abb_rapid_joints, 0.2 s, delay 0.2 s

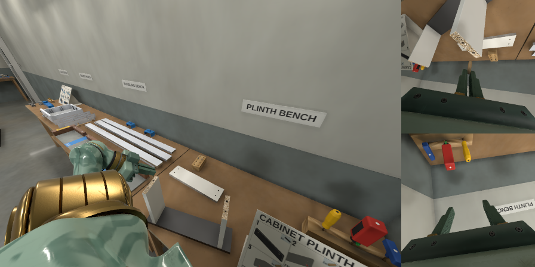R joints 51 30 -31 116 70 -100 55, 555 -140 430, 74 35 -57, -42 91 1, 66. L joints -20 14 81 133 132 -135 9, 195 487 300, 71 -18 -68, 25 97 1, 6. Torso joints 462. Base. Head 49 31. Camera 89 70 703, 57 65 -51, 75 -66 0
T_ROB_R: MoveAbsJ [51.4,29.9,-30.6,116.3,70.4,-100.0,54.6], vmax, fine, tool0;
T_ROB_R: g_MoveTo 65.7;
T_ROB_L: MoveAbsJ [-20.0,13.7,80.9,133.3,131.8,-135.3,9.2], vmax, fine, tool0;
T_ROB_L: g_MoveTo 6.0;
Set_torso [461.9];
Set_base [0.0,0.0,0.0];
Set_head [48.9,30.7];

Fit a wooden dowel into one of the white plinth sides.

T_ROB_R: MoveAbsJ [51.4,30.1,-30.5,116.2,70.4,-99.8,54.4], vmax, fine, tool0;
T_ROB_L: MoveAbsJ [-20.2,13.6,80.3,133.4,132.0,-135.3,8.6], vmax, fine, tool0;
T_ROB_L: g_MoveTo 0.0;
Set_base [-0.1,0.0,0.0];
